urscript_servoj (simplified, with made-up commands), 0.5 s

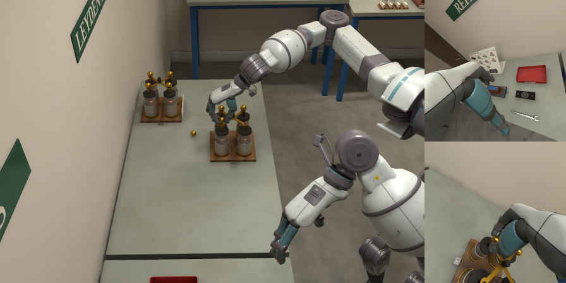R joints 109 115 -79 122 63 -66 59, 459 -708 190, 0 0 -100, 72 -70 0, 17, tips 21 40 153, 30 77 155, 6 77 154. L joints 113 16 -49 97 47 -114 55, 777 -31 402, 0 0 -100, -100 0 0, 119, tips 22 14 152, 30 -130 154, 6 -130 154. Torso joints 384. Base. Camera 1322 352 1243, -46 -60 -65, -79 62 -1
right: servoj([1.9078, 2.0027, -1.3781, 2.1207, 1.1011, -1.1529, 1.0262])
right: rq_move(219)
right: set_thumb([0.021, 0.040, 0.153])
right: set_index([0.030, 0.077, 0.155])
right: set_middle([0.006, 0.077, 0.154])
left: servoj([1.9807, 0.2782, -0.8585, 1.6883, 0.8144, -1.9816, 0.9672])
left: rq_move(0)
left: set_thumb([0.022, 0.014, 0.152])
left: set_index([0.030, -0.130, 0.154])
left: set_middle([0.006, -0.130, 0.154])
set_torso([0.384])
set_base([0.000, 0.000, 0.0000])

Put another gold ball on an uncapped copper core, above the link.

right: servoj([1.9005, 2.0024, -1.3931, 2.1204, 1.0884, -1.1356, 1.0376])
right: rq_move(250)
right: set_thumb([0.022, 0.052, 0.149])
right: set_index([0.029, 0.068, 0.152])
right: set_middle([0.006, 0.073, 0.153])
left: servoj([1.9809, 0.2775, -0.8591, 1.6873, 0.8140, -1.9813, 0.9671])
set_base([0.000, 0.000, 0.0001])
